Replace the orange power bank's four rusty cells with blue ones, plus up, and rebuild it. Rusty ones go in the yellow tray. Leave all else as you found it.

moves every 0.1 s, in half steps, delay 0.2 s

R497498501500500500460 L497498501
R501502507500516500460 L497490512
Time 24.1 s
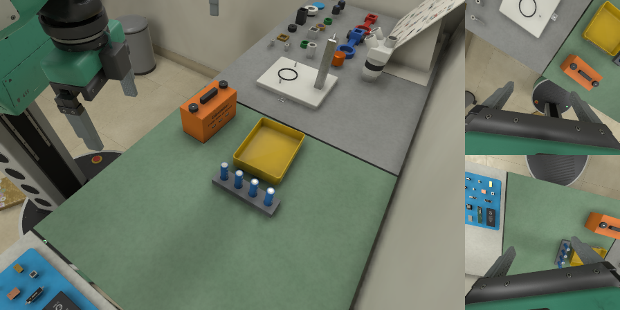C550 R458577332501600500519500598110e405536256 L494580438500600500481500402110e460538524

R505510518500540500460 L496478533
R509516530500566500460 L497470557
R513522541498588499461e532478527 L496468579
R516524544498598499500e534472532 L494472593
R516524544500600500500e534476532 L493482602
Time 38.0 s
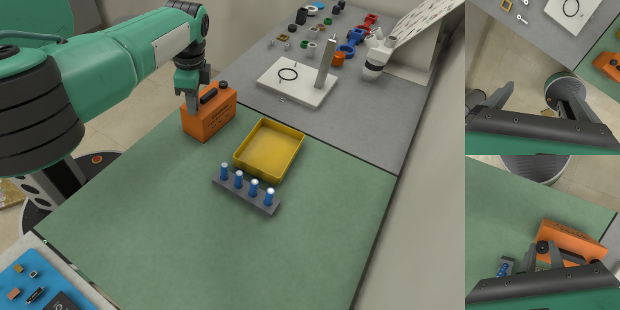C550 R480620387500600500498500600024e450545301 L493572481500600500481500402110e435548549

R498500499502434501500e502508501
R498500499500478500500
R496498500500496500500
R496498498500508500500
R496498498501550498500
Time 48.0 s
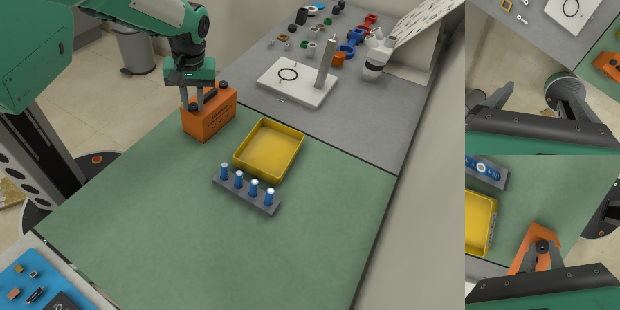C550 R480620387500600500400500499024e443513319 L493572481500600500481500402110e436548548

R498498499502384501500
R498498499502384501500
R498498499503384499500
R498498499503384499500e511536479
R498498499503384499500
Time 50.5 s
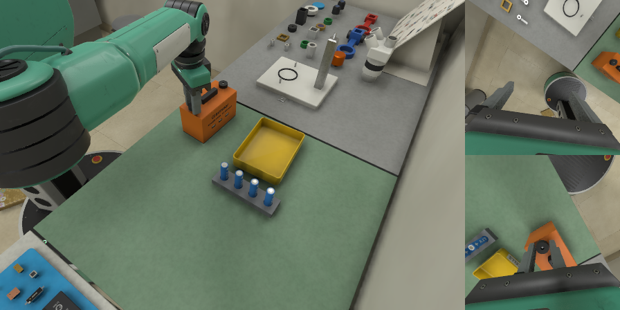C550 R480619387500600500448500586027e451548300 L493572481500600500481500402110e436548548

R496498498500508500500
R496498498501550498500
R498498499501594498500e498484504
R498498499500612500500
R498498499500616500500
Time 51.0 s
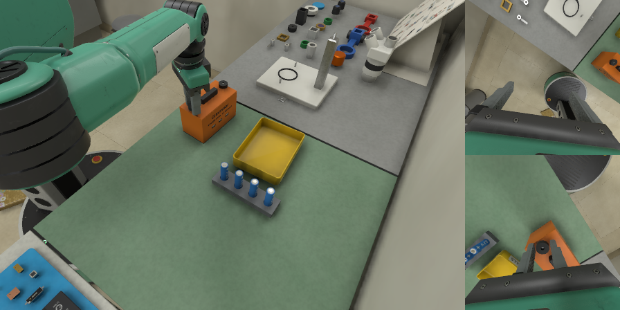C550 R480620387500600500463500593030e451548300 L493572481500600500481500402110e436548548

R498500499500616500500
R496498498500616500500e499480508
R497498497498616499500
R498498499498616499500
R498498499500616500500e499482508
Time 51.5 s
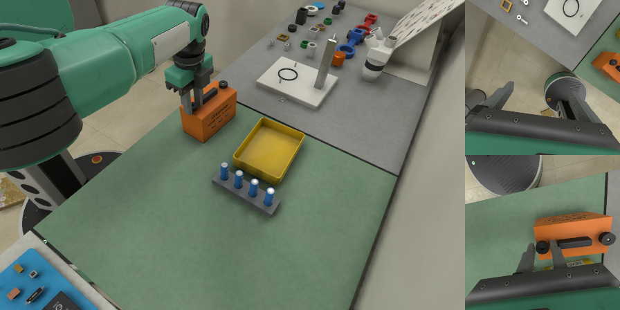C550 R480620387500600500566500575030e450543301 L493572481500600500481500402110e436548548

R499498497500618500500
R497498497500616500500
R496498498498616499500e497476512
R498498499498616499500
R498498499498614499500
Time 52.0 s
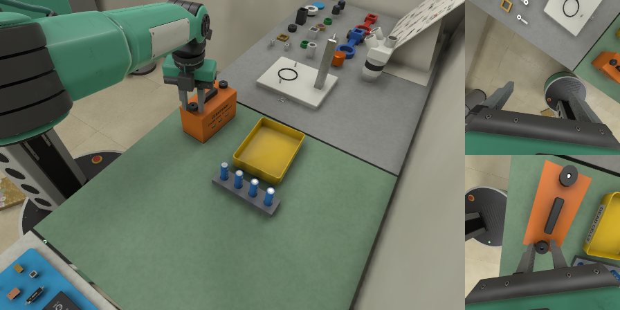C550 R480620387500600500596500473030e449538303 L493572481500600500481500402110e436548548

R498498499500616500500e494470515
R498498499499618497500
R496496498498616499500
R496498498500616500500
R499498497500614500500
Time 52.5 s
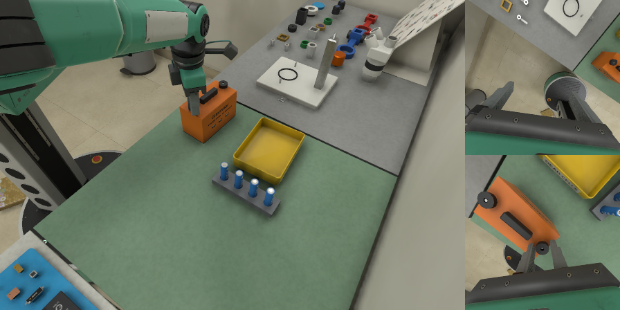C550 R480620387500600500519500402030e447529307 L493572481500600500481500402110e436548548

R499498497498616499500e493466525
R498498499498618499500
R496498500500616500500
R496498498500616500500e487464534
R498498499498606499497
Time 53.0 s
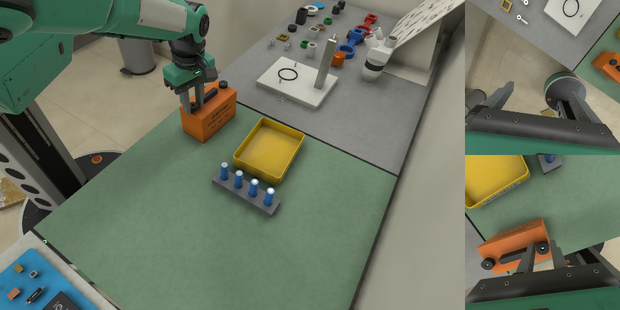C550 R480620387500600500428500431030e445520312 L493572481500600500481500402110e436548548

R498498499500566500500
R498498499500522500497
hold
R499498497500500500497
hold
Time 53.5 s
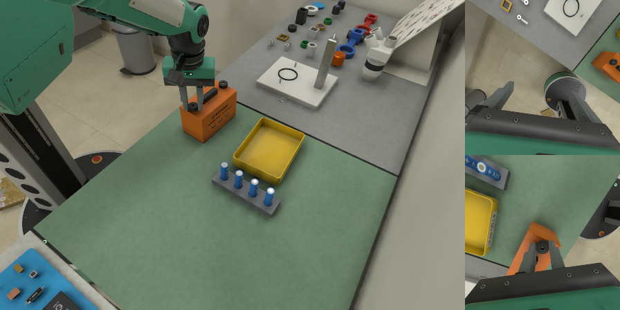C550 R480620387500600500400500498024e442513319 L493572481500600500481500402110e436548548

R499498497500500500497
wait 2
R499498497500450500497
R499498497500400500500
R498498499502384501500
R498498499502384501500
R498498499503384499500
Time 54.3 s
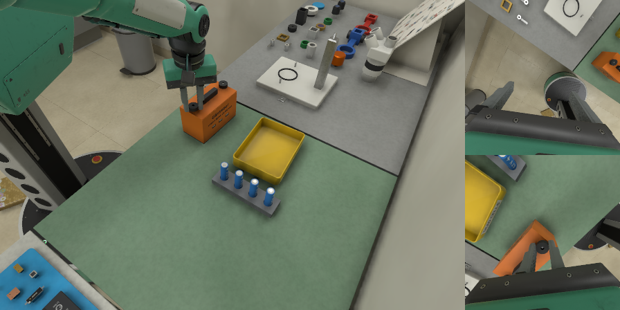C550 R480619387500600500407500462024e444517315 L493572481500600500481500402110e436548548

R498498499503384499500e511536479
R497498501503384499500
R497498501503384499500
R498500499502382501500
R498500499502384501500e507530488
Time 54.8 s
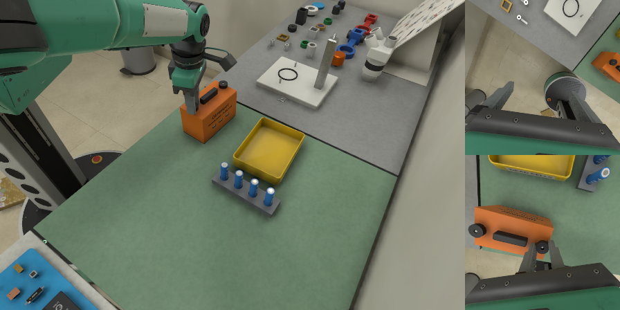C550 R480619387500600500492500400024e447527308 L493572481500600500481500402110e436548548

R497500501503386499500
R497500501503384499500
R497500501502384501500
R497500501502382501500e506526492
R497500501502384501500
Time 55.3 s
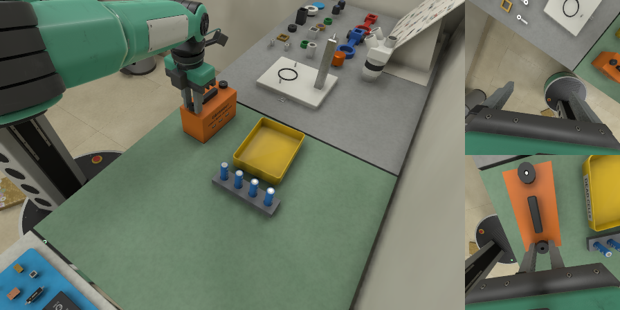C550 R480619387500600499586499449024e449535304 L493572481500600500481500402110e436548548

R497500501502384501500
R497500501502384501500e504528491
R497500501502384501500
R497500501502384501500e503518497
R496500500502384501500
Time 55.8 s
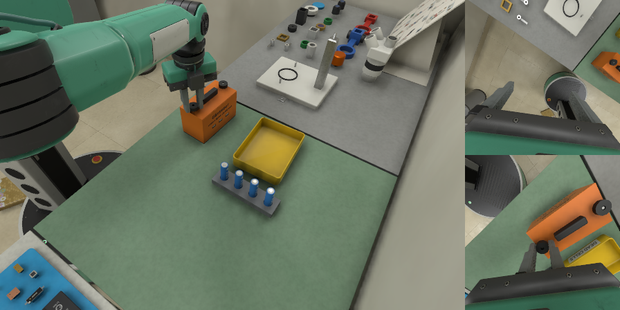C550 R480619387500600499589500545024e450542301 L493572481500600500481500402110e436548548

R496500500502384501500
R496500500501384503500
R498498499502384501500e503516499
R496498498502392501500
R496492498500434500500
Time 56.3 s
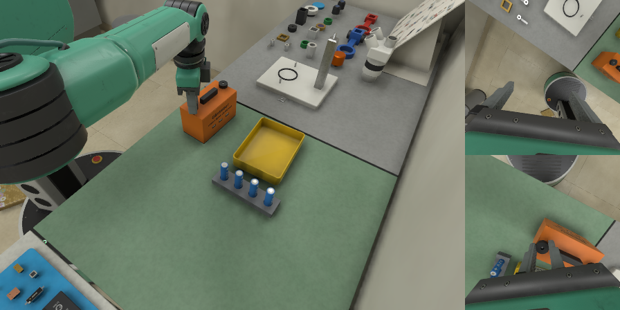C550 R480619387500600500488500599024e450547300 L493572481500600500481500402110e435548548

R498488499500478500500
R498490499
R496494498500500500500
hold
hold
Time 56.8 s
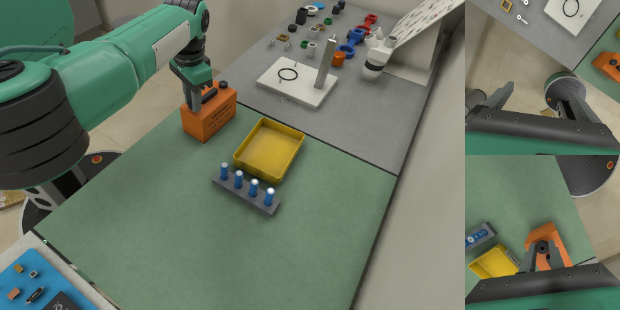C550 R480618387500600500440500580024e450548299 L493572481500600500481500402110e436548548

R494482498500508500490
R491466496500516500500
R488468493500522500500
R486480492500530500500
R483490488500542500500
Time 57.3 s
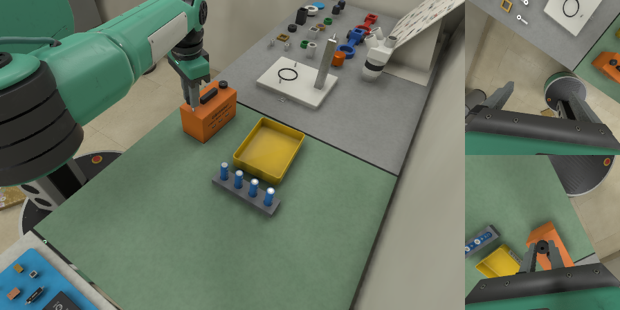C550 R479613387500600500446500584023e450546299 L493572481500600500481500402110e436548548

R478498486500552500500
R469508482500570500500e489486486
R464518478500586500500e486484483
R460526476500596500500
R458532475498600499500
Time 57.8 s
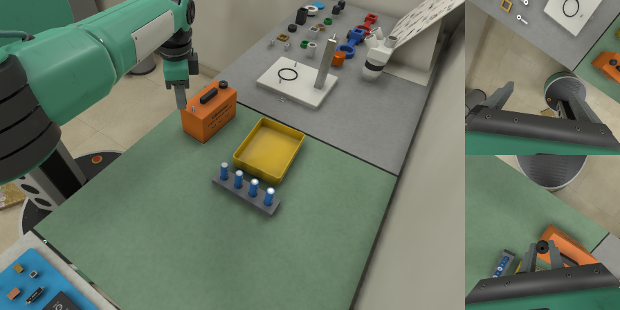C550 R473613383500600500496500600023e447542295 L493572481500600500481500402110e436548548

R458534475498600499500
R458534477500600500500e490500483
R458536475500598500500e490502483
R462540477500592500500e493506486
R469540482500576500500
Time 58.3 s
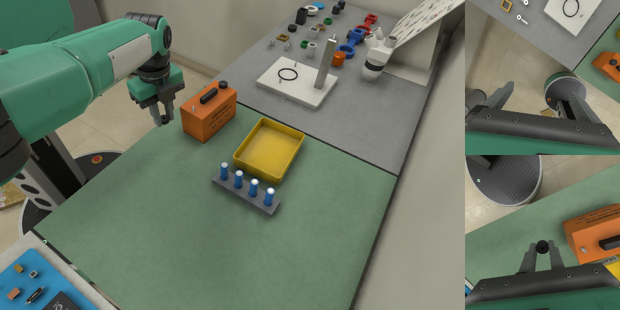C550 R462623376500600500579500561023e443541290 L493572481500600500481500402110e436548548

R475536487500558500500
R479534489500544500500
R484534491500534500500
R488540493500526500500
R490546493500518500500
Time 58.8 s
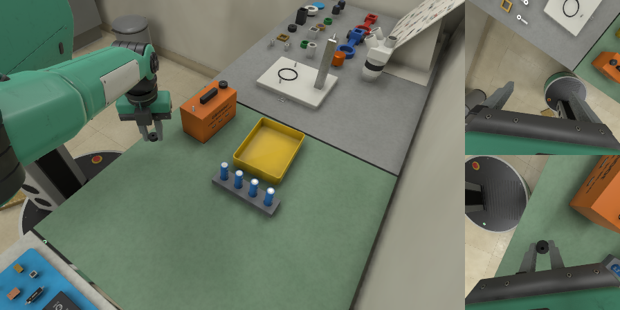C550 R455634372500600500600500506023e442544287 L493572481500600500481500402110e435548548

R494538498500508500500
R496528498e508512508
R498514499
hold
hold
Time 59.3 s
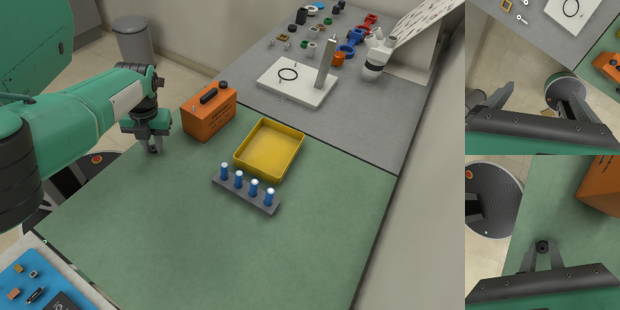C550 R454643372500600500600500495023e444550287 L493572481500600500481500402110e435548548

hold
R498502499500500500511
hold
hold
hold
R498484499
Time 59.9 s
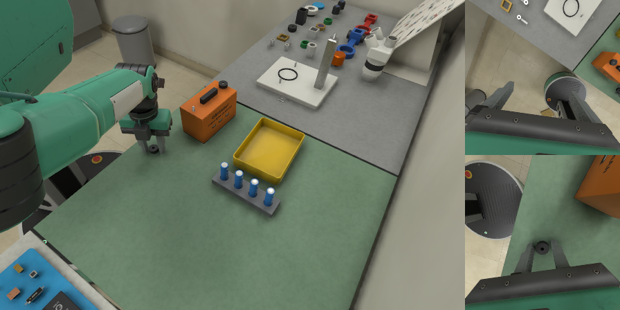C550 R454644372500600500600500495034e444550288 L493572481500600500481500402110e436548548

R498462499
R502444501500508500496
R508432506500518500500
R512436512500528500500
R517446516500536500500
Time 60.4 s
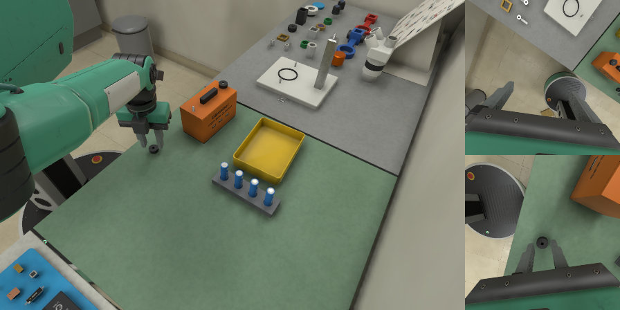C550 R454637372500600500600500492030e443546287 L493572481500600500481500402110e435548548

R527454523498552499500e506470522
R537456531498574499500e511466535
R543458541500590500500e514466543
R549462543500598500500
R551468544498602499500
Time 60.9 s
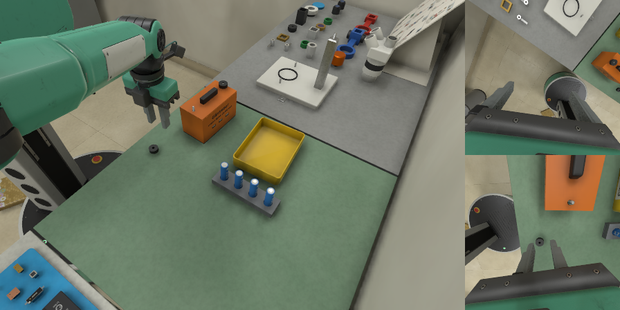C550 R461622378500600500586500449030e443537292 L493572481500600500481500402110e436548548

R551468544499602497500
R550468546499602497500e513470560
R550468546500604500500e512468564
R551470544500604500500
R553468545499604497500
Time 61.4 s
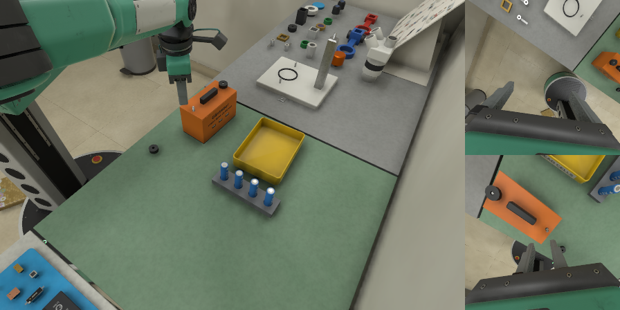C550 R475613391500600500507500400030e447529307 L493572481500600500481500402110e436548548

R551472544499602497500
R551474544498602499500
R544482539500592500500
R536494533501576498500
R526508525501558498500
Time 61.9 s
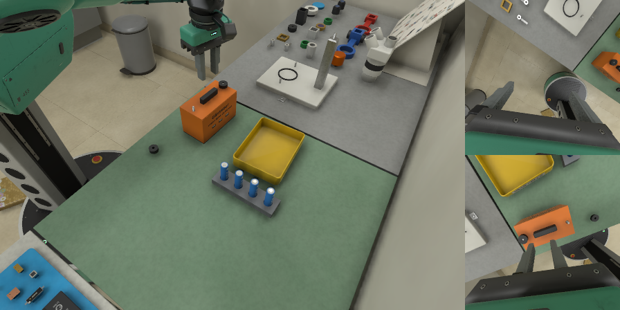C550 R490605404499600499420499440030e449521325 L493572481500600500481500402110e436548548

R519520517501544498500
R513532510500530500500
R506538507500518500500
R501530503
R498512499
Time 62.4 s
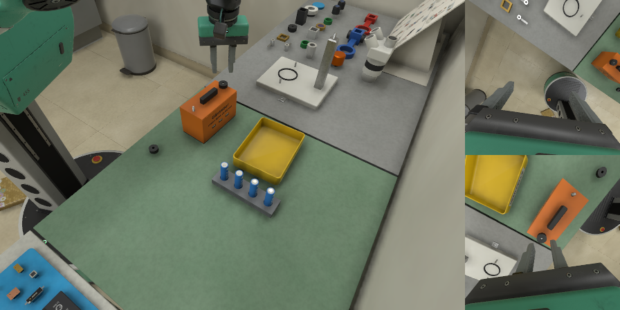C550 R498609410500600500401500488030e451523335 L493572481500600500481500402110e436548548

hold
hold
hold
R496510498500514500500
R494522498500524500500
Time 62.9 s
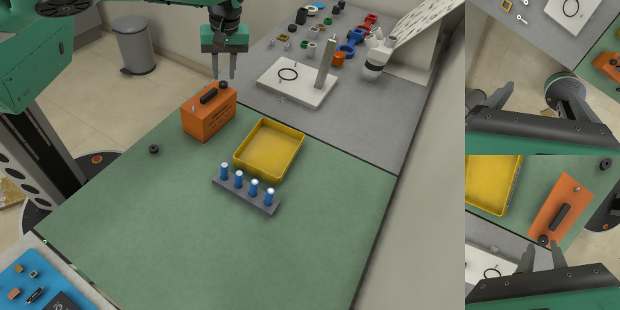C550 R498613411500600500400500491030e452524336 L493572481500600500481500402110e436548548

R494532498498516499500
R496534498
R498520499501502498500
hold
hold
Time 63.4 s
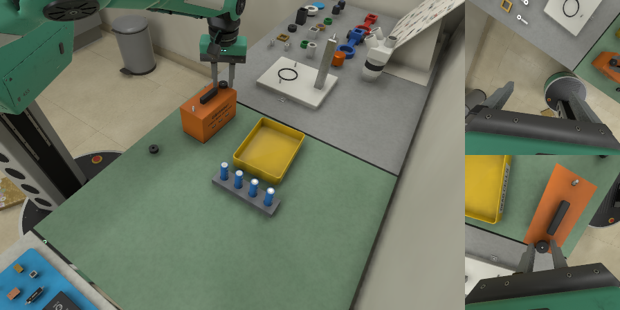C550 R498620411500600499400500503030e453526338 L493572481500600500481500402110e436548548

R498498499500500500484
hold
hold
hold
R498500499500492500500
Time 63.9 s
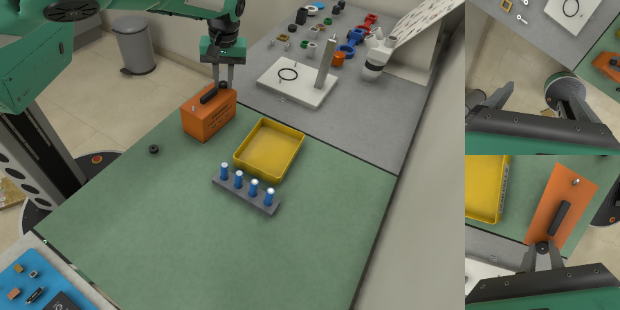C550 R498620411500600500400500504024e453527338 L493572481500600500481500402110e436548548

R498500499500454500500
R498500499502420501500
R498500499502442501500
R498500499502478501500
hold
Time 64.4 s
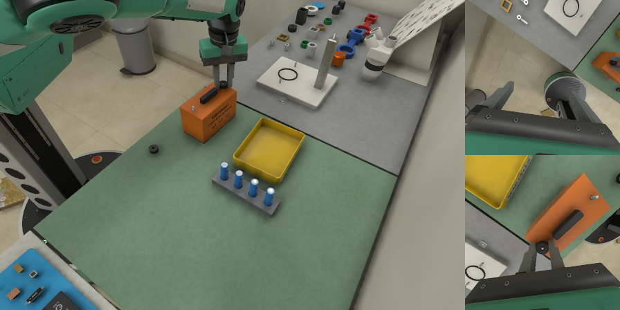C550 R498620411500600500406500467024e454529336 L493572481500600500481500402110e436548548

hold
R498500499500450500506
R498500499500400500500
R498500499502384501500
R496498498502384501500e509530489
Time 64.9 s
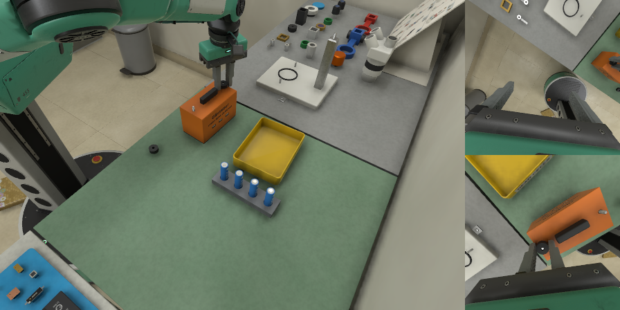C550 R498620411501600499420500440024e455531335 L493572481500600500481500402110e436548548

R496500498502384501506
R496500498502382501500
R496500498502382501500
R496500498502382501500
R496500498502384501500
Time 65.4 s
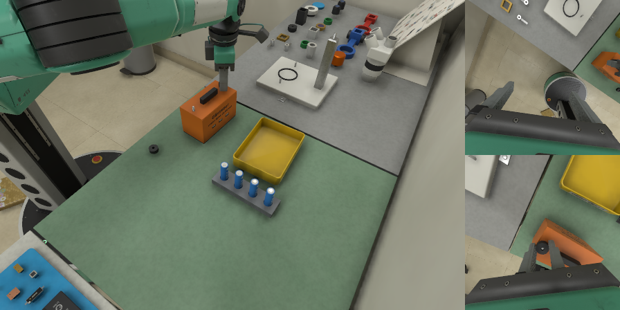C550 R498620411500600500519500402024e457539331 L493572481500600500481500402110e436548548

R496498498502384501500e504520495
R498498499502382501500
R498498499502382501500
R498498499502382501500
R499500497502384501500
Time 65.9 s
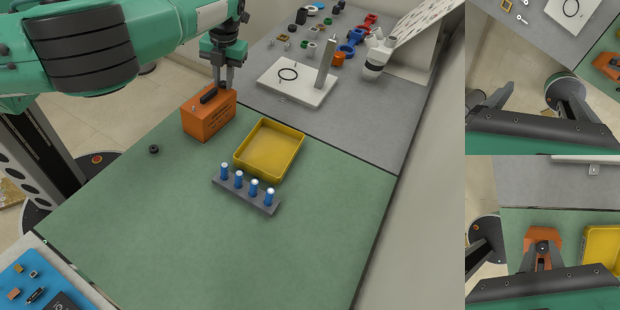C550 R498620411500600500597500474024e458545328 L493572481500600500481500402110e436548548

R499500497502384501500
R499500497500382500500
R499498497500382500500e503512503
R498498499500382500500
R498500499500384500500
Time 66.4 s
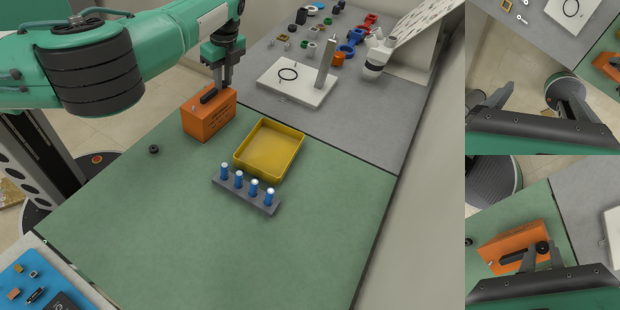C550 R498620411500600500565500576024e459551327 L493572481500600500481500402110e436548548

R498498499500382500500
R498498499502384501500
R498498499502392501510
R498500499500432500506
R498500499500476500500
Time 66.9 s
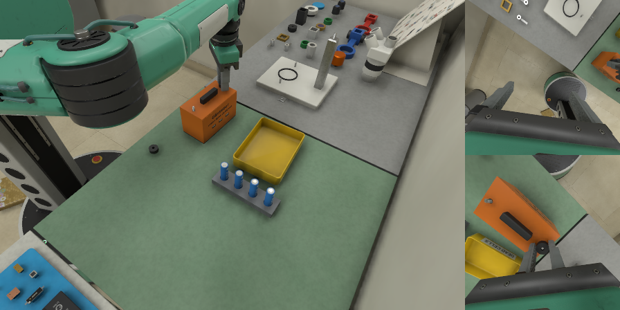C550 R498620411500600500462500592024e460555326 L493572481500600500481500402110e436548548

hold
R497496497500508500500
R497496497500550500500
R498498499501594498500e498484504
R498498499501614498500
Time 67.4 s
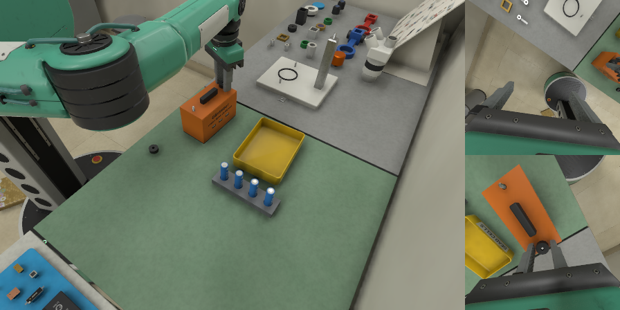C550 R498620411500600500450500587030e460556326 L493572481500600500481500402110e436548548

R498498499500616500500
R498498499500616500500
R498498499500616500500
R496498498500616500500
R496498498498616499500
